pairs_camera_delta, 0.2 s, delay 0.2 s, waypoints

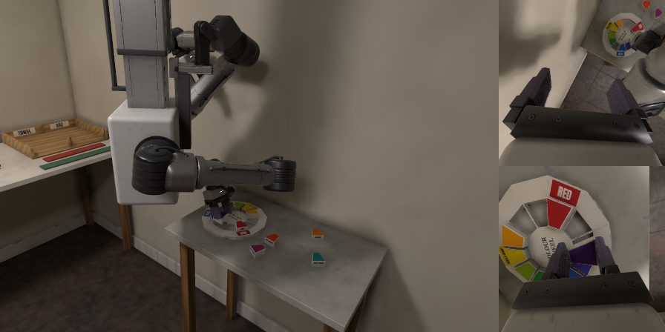R -103 180 1265, 24 96 16, -65 28 -71, 44. L -216 -358 1363, 45 81 37, -30 53 -79, 94. Base. Camera 1534, 5 -91 -41

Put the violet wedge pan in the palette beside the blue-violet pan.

R: position x=+1 y=+12 z=+3 rotation rx=+0.2 ry=-0.9 rz=-0.1 grip=-10 | L: position x=+0 y=-1 z=+0 rotation rx=+0.1 ry=+0.2 rz=-0.2 | base forward=+0 left=+0 turn_left=+0.0
